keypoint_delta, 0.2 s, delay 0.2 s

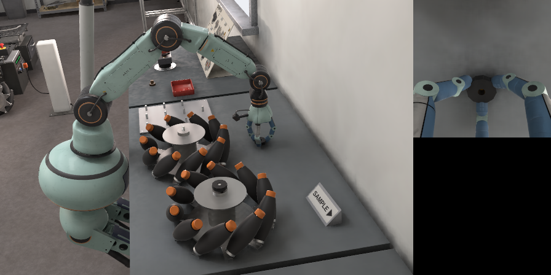R 136 874 1444, 0 100 0, 26 0 97, 33, tips 0 -25 145, 21 12 145, -22 13 145. Base. Camera 895, -4 51 86, 100 7 0

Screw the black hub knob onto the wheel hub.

R471431499503500520496498491t500516493i481490490m520488490 B500500500
